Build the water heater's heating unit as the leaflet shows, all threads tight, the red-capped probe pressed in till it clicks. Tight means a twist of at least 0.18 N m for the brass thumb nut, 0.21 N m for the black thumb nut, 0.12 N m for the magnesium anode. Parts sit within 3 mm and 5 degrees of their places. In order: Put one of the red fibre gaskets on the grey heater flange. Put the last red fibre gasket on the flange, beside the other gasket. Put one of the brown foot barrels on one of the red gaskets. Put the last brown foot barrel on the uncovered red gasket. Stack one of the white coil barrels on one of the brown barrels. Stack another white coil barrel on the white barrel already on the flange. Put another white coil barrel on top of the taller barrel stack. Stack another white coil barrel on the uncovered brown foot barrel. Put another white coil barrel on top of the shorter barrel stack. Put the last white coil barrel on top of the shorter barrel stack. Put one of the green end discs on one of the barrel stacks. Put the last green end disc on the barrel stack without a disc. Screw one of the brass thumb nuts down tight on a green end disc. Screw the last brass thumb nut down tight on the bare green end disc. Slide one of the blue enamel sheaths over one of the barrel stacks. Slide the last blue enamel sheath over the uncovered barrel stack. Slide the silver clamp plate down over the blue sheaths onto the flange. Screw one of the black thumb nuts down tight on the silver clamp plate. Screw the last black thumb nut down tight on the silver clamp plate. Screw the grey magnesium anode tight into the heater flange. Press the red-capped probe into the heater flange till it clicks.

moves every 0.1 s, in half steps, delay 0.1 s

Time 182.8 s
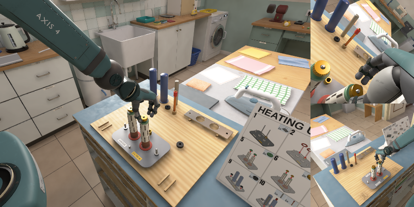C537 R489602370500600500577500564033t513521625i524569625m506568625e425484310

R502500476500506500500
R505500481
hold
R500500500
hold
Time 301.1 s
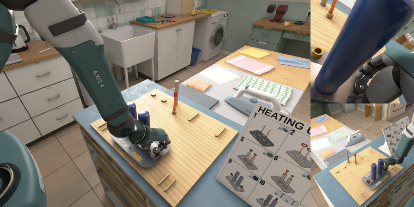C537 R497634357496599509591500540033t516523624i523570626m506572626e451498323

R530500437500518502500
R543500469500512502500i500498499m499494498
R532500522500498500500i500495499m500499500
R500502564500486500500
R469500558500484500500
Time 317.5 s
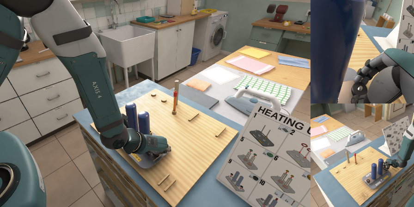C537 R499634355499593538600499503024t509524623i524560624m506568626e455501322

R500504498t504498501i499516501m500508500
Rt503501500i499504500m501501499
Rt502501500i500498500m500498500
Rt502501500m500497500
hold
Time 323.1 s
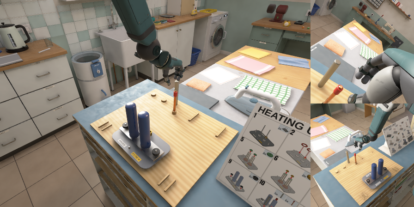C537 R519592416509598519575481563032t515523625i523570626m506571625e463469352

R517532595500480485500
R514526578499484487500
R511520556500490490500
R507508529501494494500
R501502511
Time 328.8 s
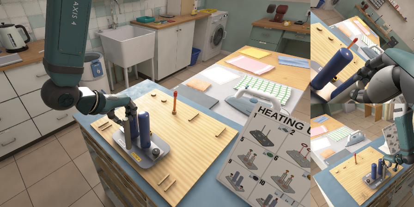C537 R473598358515598513575480564015t515532624i524560626m506563626e466468347

R495504511499494496500
R488508522500490494500
R488512524500490494500
R489514518501492496500
R494510509
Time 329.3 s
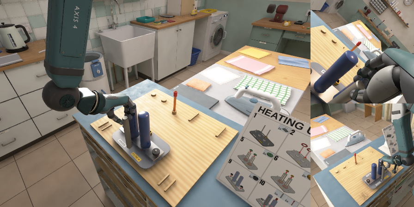C537 R472600361517598514570478568015t515532624i524560626m506563626e465470350

R497504503500498498500
hold
hold
R498500500
R496500501
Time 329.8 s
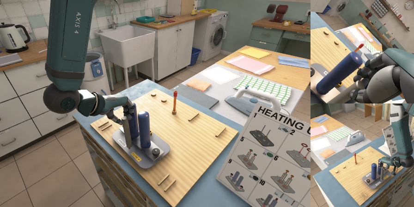C537 R471601363518597515568477569015t515532624i524560626m506563626e465473351

R496502501
R498504501500500500500
R500504500
R500504500
R500504500
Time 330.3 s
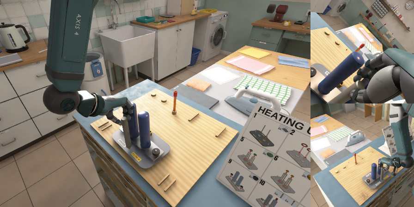C537 R471602363518597515568477570015t515532624i524560626m506563626e465474352

R500506500
R500506500
R500504500
R500504500
R500504500
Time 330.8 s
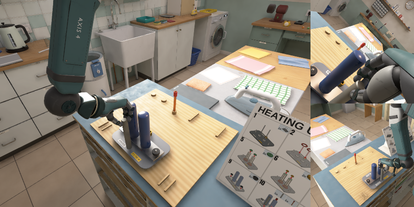C537 R471604363518597515568477570015t515532624i524560626m506563626e465475352

hold
R498502500
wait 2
Rt500506498i499497499m500496498
Rt499500500i500499500m500499500
Rt500498500i500502500m500502500
Rt500496500i500504500m500504500
Rt500490500i500511499m500509499
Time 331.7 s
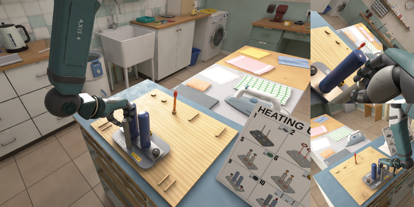C537 R471604363518597515568476569016t515532624i524561626m506565626e465476352

Ri500511500m500509499
Rt500494500i500507500m500504499
Rm500499500
R500502500503500497500t500501500i500498500m500496500
R500504498511502490500
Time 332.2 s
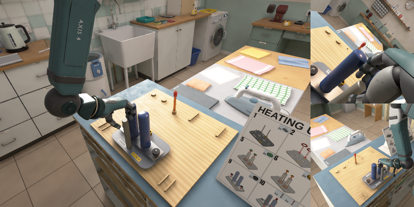C537 R471604363518597515568477570035t515522624i524572625m506573625e465476353

R501508496518502484500
R501510496524504479500
R499510496524504479500
R499508496521502483500
R485506500513498489500
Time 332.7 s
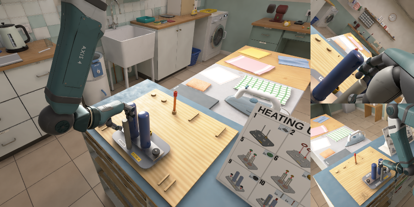C537 R471606363532590529565457563031t515524624i524570625m506570625e468491354

R463502509505490495500
R474500496502496499500
R520500460500514500500
R550500457500520500500m500495499
R546500491m499492498
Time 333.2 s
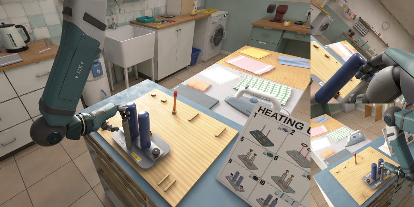C537 R469606361537586535562450560035t515524624i524570625m507576627e468499354

R516498529500496500500i498495499m500498499
R482500549500486500500
R458500537500484500500m500501500
R452500509500488500500t504503500
R478500474500500500500
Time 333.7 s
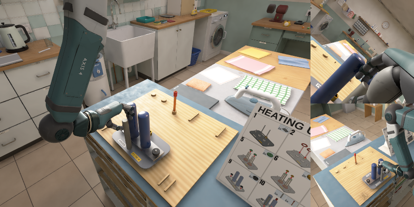C537 R470606366535586536561450562033t513522624i524569625m507569625e467497356

R527500443500518500500t501501500
R551500453500522500500
R545500493500510500500i500499500m499493498
R516498529500496500500m500498500
R480500549500486500500
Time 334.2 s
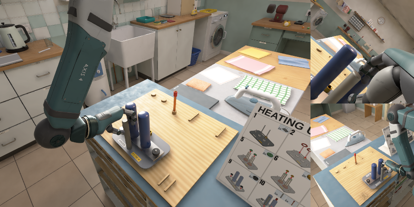C537 R474607359538587533565450557031t515524624i524570625m506570625e471498352

R457500539500484500500
R452500511500488500500m500501500
R478500474500500500500
R525500442502518500500
R551502453502522500500
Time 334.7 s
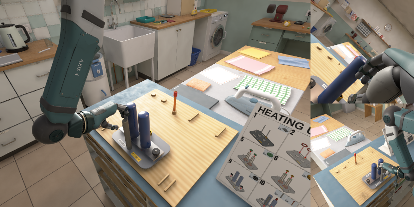C537 R467606364535587536560450563032t515524624i524570625m507572626e466499357

R545500493m499492498
R516498529500496500500i498495499m500498500
R482498549498486500500
R457500539498484500500
R452500511500488500500
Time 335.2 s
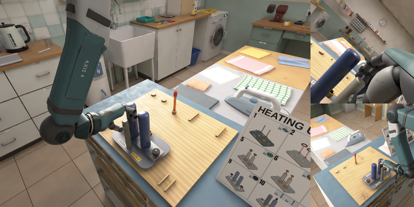C537 R473607364536587534563450560033t512522624i524569625m507569625e468497354

R478502474502500500500
R525500442502518500500
R551500453500522500500
R545500493500510500500i500499500m499493498
R516498529500496500500i499495499m499498499
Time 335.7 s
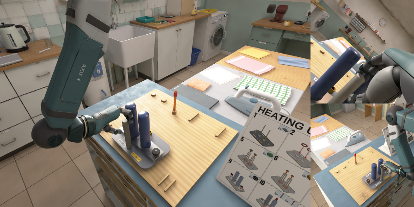C537 R472607359538587533565450557034t515524624i524574626m507571626e471499352

R480500549500486500500i500499500
R457500539500484500500m500501500
R452500511500488500500
R478500474500500500500
R525500442500518500500
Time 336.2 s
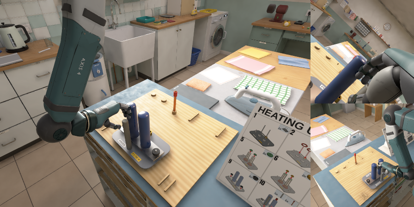C537 R468607366534587536560450563031t515523624i524569625m506569625e465498357

R551500453500522500500
R545500493500510500500m499493498
R516498529500496500500m500498500
R482500549500486500500
R458500537500484500500m500501500
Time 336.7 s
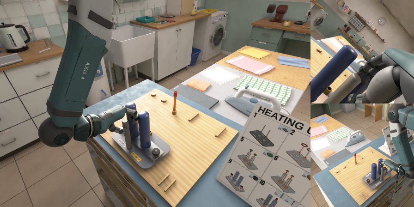C537 R475607361537587533564450558031t515524624i524570625m506569625e470497353

R452500511502488500500
R478502474502500500500
R525502442500518500500
R551500453500522500500
R545498493500510500500m499493498
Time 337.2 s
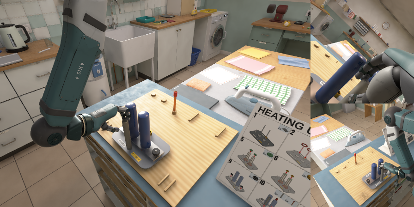C537 R469607361536587534563450560035t515524624i524571626m507576627e468500354

R515498531500496500500i499495499m500498500
R482500549500486500500i500499500
R471500534500488500500
R488500499500498500500
R503500478500504500500t503503500
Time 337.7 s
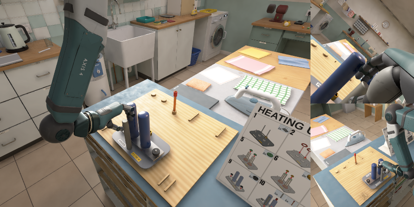C537 R471607365535587535561450561034t513521624i524570625m507569625e467497356

R504500483t501501500
hold
Rt499500500
hold
R487500503500496500500
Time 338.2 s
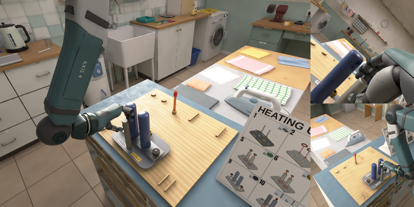C537 R471607363536587534563450560031t516524624i524570625m507569625e468498354

R465500510500490500500
R474500496500496500500
R520500460500514500500
R548500456500520500500
R545498493502510500500m499493498
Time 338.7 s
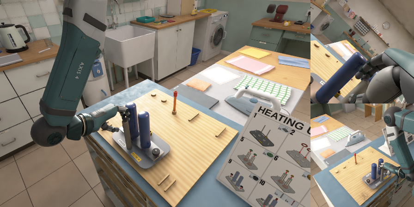C537 R469607361536587534563450560034t515524624i524570626m508576627e468500354

R515498529502496500500i498495499m499498499
R481498551500486500500
R457500539498484500500m500501500
R452500509500488500500t505503500
R478502472500500500500i500501500
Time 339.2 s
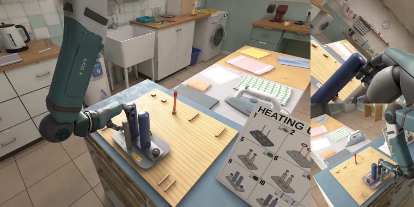C537 R470607366535587535561450562033t513522625i523569625m506569625e466497356

R525500442500518500500t501501500
R551500453500522500500
R545498493502510500500i500499500m499493498
R515498531502496500500i499495499m500498500
R482500549500486500500
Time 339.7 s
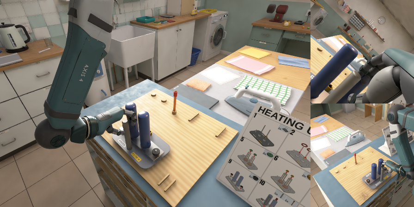C537 R474607359537587533565450557032t515524624i524571625m506570625e471498352

R458500537498484500500m500501500
R452500511500486498500
R478502474502500500500
R525502442502520500500
R551500453500522500500
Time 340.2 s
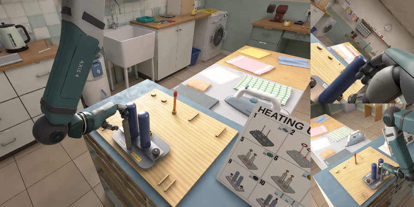C537 R467607364535587536560450562032t515524624i523569625m507571625e466500357

R545498493500510500500i500499500m499493498
R515498531500496500500i499495500m500498500
R482498549500486500500i500499500
R458500537500484500500m500501501
R452500511500488500500
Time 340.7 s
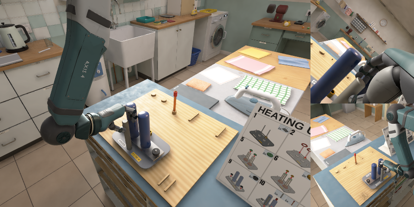C537 R473607364536587534563450560033t511521624i524569625m507569625e468497354

R478502474500500500500
R525500442500518500500
R551500453500522500500
R545500493500510500500m499493498
R515498531500496500500m500498499
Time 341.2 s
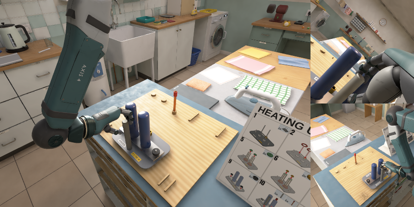C537 R472607359537587533565450557034t515524624i525574626m507571626e471500352

R480498549500486500500
R458500537500484500500m500502500
R452500511500488500500m500501500
R478502474500500500500
R525502442502518500500
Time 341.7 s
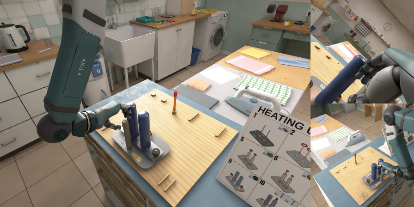C537 R468607366534587536560450563032t515523625i524570625m506570625e465498357

R551500453502522500500
R545500493500510500500m499493498
R515498531500496500500m500498500
R481498551500486500500
R458500537500484500500m500501500
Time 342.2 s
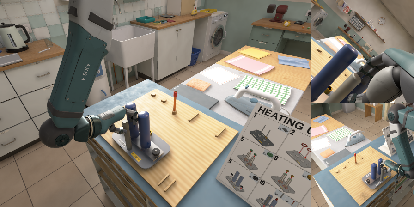C537 R475607361537587534564450558030t515524624i524570625m506569625e470498353

R450500510500486500500m500501500
R478502474500500500500
R527502443500518500500
R551500453500522500500
R543498492500510500500m499493498
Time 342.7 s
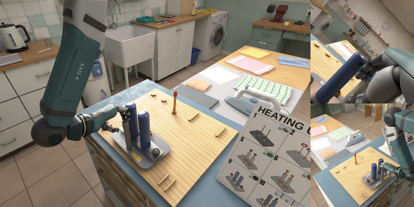C537 R469608361536587534563450560035t515524624i524571625m507576627e468500354

R515498531502496500500m500498500
R482500549500486500500
R458502537500484500500
R452500511500488500500
R478500474500500500500
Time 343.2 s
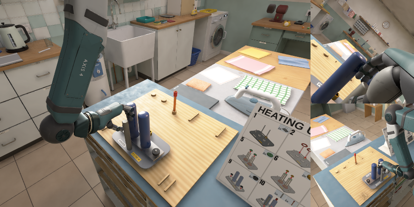C537 R470607366535587535561450562033t514522625i524570625m507570626e466498356

R525500442500518500500
R551500453500522500500
R545500493500510500500m498493498
R515500531500496500500m499498499
R482500549500486500500
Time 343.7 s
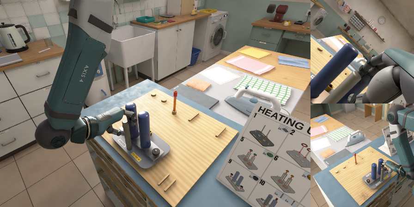C537 R474608359537587533565450557032t515524624i524571625m507570626e471499352

R471500534500488500500m500501500
R488500499502498500500
R501500478502504500500
R504500483500504500500
hold
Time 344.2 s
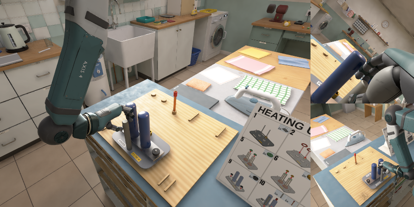C537 R471608363536587535562450560031t515524624i524570625m506569625e468499355

hold
hold
R500492502478488490500t500501500i500499500m500499500
R497486505457474481500
R494490507447464474500
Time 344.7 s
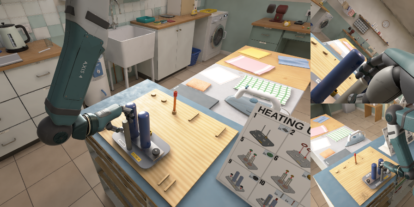C537 R471607363537588531560452565030t515524624i524569625m506569625e468496355

R494498507451464471500t500505500i500496500m500495500
R497500503470476480500
Rt500505500i500496500m500495500
Rt499500500i500496500m500495500
Rt500499500i500496500m501500500
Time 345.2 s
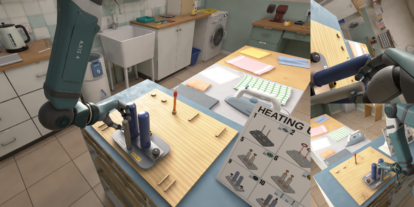C537 R471606363549587512534469589022t515528625i524565625m506564625e465487357

Ri500496500
Ri500495500
Ri500495500
Ri500495500m499500500
Rt501511497i499496498m499495498
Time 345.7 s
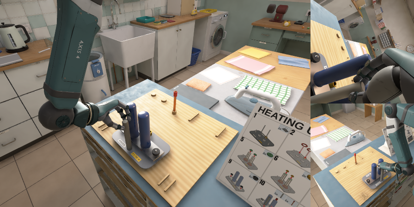C537 R471606363548587512534469589020t515527625i524559626m507565626e465487357

Rt501517495i498494497m499492497
Ri498494497
R500498500501502502500t502518495i498492497m500492497
R502498500505510514500t502520493i498490496m500490496
R504496499512520526500t502522493i498489496m500489496
R507496498517526531500
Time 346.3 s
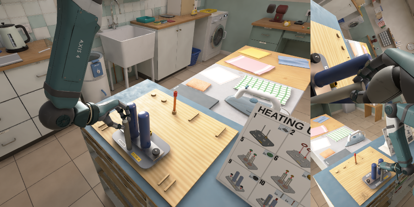C537 R471606363545589512538469587015t515531624i523558625m506563625e465486356

R507496498519528530500t504525491i498487496m499487495
R505496497522530528500t506528489i498486495m498485494
R507498496524530527500t507530487i497485493m498484492
R505498495527530525500m499483492
R505498495529530524500
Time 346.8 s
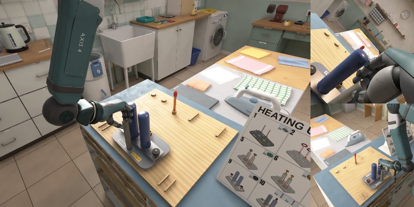C537 R471606363524595520566469569012t512533623i524557625m505562625e467483354

R505498495532530522500
R506498493532530520500
R504500493533528517500t512528488
R504500493533524515500
R503498495523516508500
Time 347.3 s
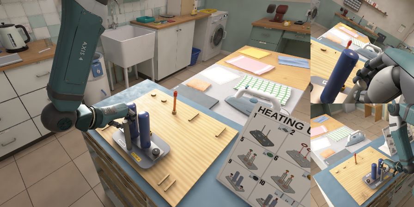C537 R471606363513591539586470541011t510534623i524557625m506563625e469488352

R503498495512508503500
Rt513527488m499482491
hold
Rt510521492i497488495m499486494
R503496497t503507498i499496499m500495499
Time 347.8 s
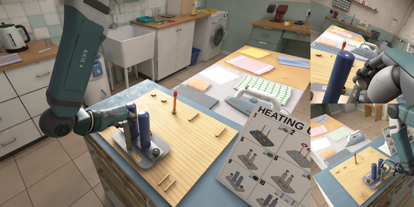C537 R471606363513588547590470533012t511534623i525558625m507563625e470491352

R502496499500500498500t498499500i500501500m500501501
R504496501484486490500t498497500i499503500m500504501
R501496502464472481500t499497500i500504500m500506500
R499498504455462474500t501495500i499509499m500507500
R497498505456458469500t503494501i498509499m500502500
